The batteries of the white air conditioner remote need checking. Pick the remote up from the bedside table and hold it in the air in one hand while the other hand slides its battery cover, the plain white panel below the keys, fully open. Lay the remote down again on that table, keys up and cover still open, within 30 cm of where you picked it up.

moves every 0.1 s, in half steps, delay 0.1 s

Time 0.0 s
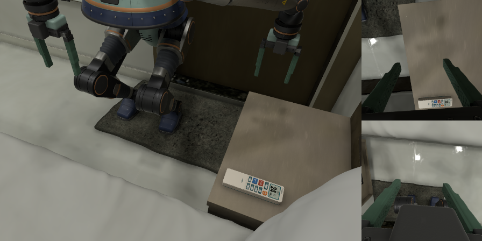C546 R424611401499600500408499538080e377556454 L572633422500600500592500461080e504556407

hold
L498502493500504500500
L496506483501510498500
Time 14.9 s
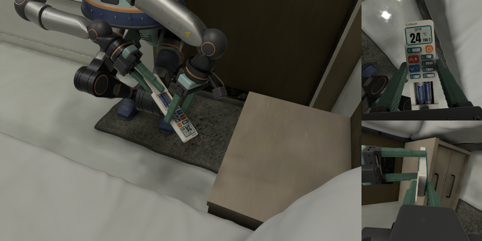C546 R487629401571552452448584514018e382597465 L497640385466594496435474429051e462554420

hold
hold
R499496504500498500525
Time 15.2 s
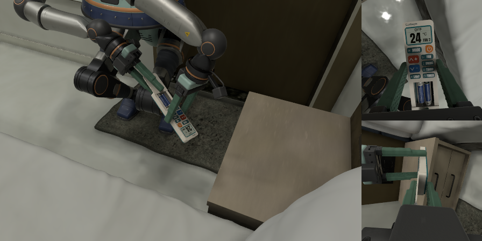C546 R487629401571552452448584514017e382597465 L497640385466594496435474428051e462554420

hold
hold
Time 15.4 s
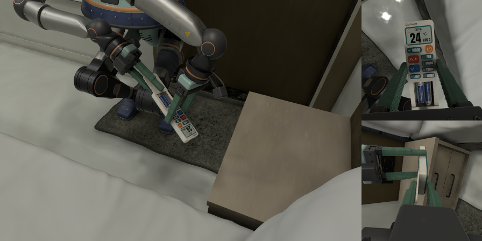C546 R487629401571552453448584513028e382597464 L497640384466594496436473428051e462554420

R498500499
hold
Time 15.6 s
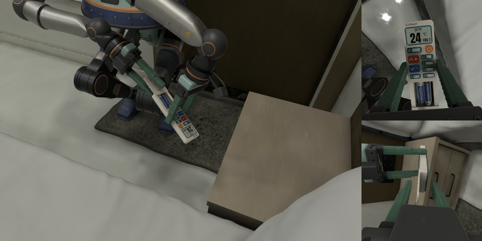C546 R487629401571552453448584513043e382597464 L497640384466594495436473428051e462554420

hold
R492494501
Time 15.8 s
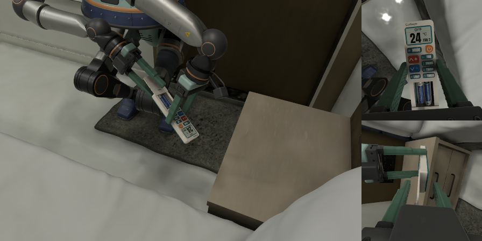C546 R487629401571552453448584513043e382597464 L497640384466594495436473428051e462554420

R476482501
R455466502 L509502495500498497500
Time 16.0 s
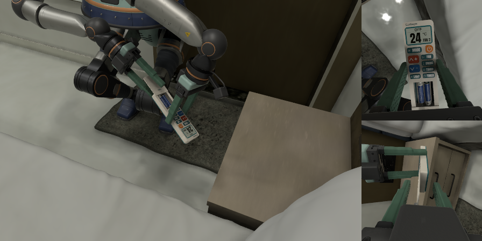C546 R484627401571552453448584513043e379596465 L497641384466594495436473428051e462554420

R436450502 L527510489501494493500
R423442502 L552518478500490487500
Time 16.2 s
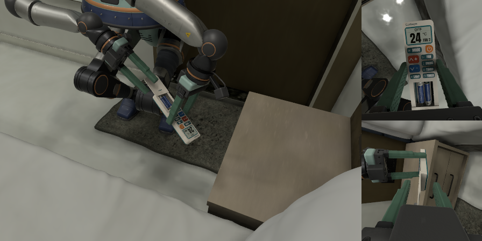C546 R478622401571552453448584514043e373593465 L500641383469595495436475427051e463555420

R418438502 L575526468500484482500
R431446503 L589530464499482476500
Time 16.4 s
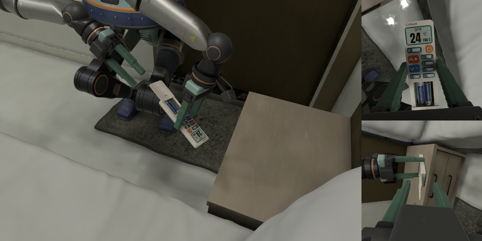C546 R469616402571552453448584514043e365589466 L508644380475597494439479424051e467558417

R446458502 L594532461499480473500
R465472502 L600534458499478473500
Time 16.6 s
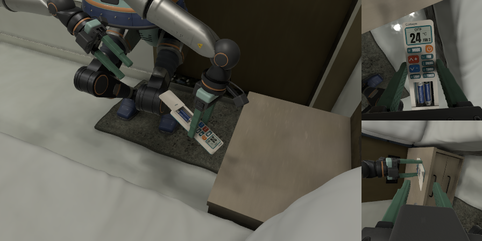C546 R463611402571552453448584514043e359585468 L518648376485599492443485419051e471562415

L601534459499478473500
L601534459499480473500
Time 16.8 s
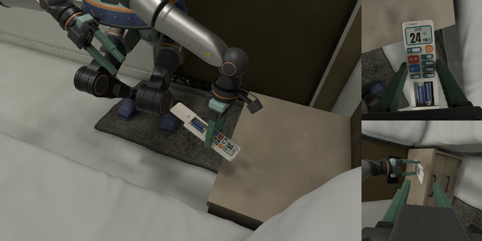C546 R461609402571552453448584513043e358584468 L528652371495599491449490415051e476567413

L601532459499480473500
L601534459499478473500
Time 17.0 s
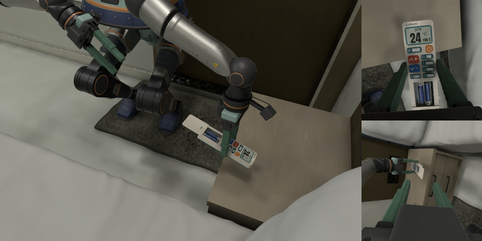C546 R461609402571552453448584513043e358584468 L539655366506599491454494411051e482572412

L600534460500478472500
L584542468501482477500
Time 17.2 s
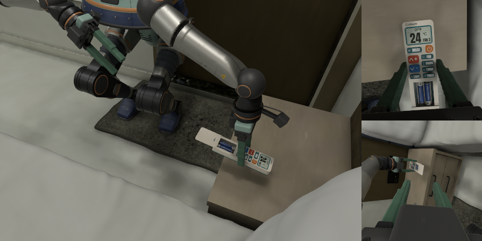C546 R461609402571552453448584513043e358584468 L550659362516598492462499408051e489577411

L562554476498488483500
R498500499 L537558486499494489500
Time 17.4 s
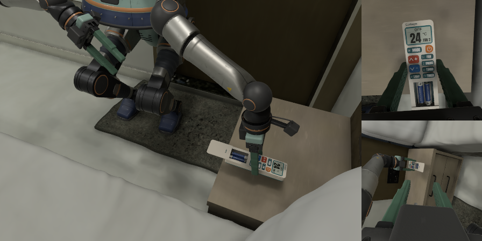C546 R461609402571552453448584514043e358584468 L557665359523597493466501406051e496583412

L515552494
L503542500
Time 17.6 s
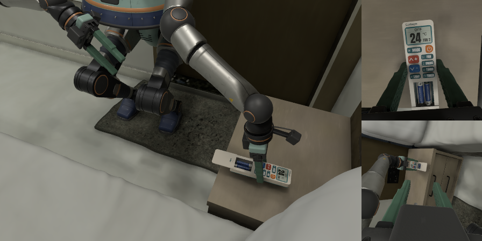C546 R461609402571552453448584514043e358584468 L559671359525597493467502406051e500587413

L500532500
L498518499
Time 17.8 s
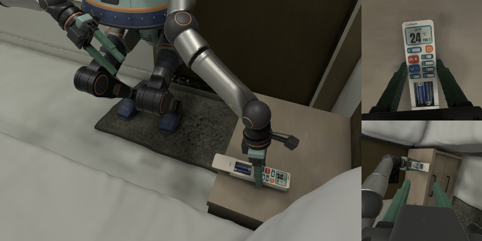C546 R461609402571552453448584514043e358584468 L559674359525597493467502406051e502589414

hold
L499502502
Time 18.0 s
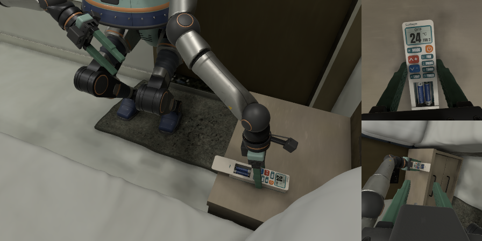C546 R461609402571552453448584513043e358584468 L558675359524597493467501406051e502589414

hold
hold
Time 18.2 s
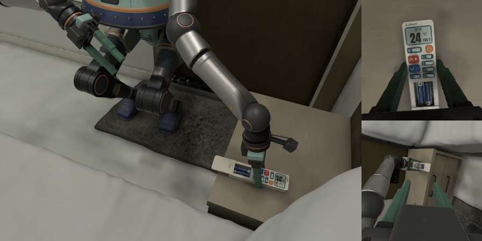C546 R461609402571552453448584513043e358584468 L558675359524597493467501406051e502589414

L500502500500500500517
hold
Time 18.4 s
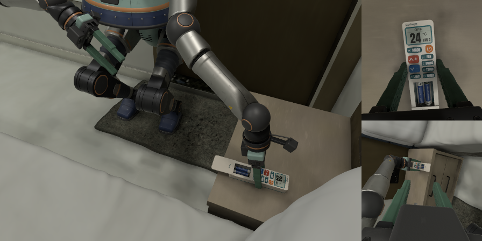C546 R461609402571552453448584513043e358584468 L558675359524597493467501406053e503589414

hold
hold
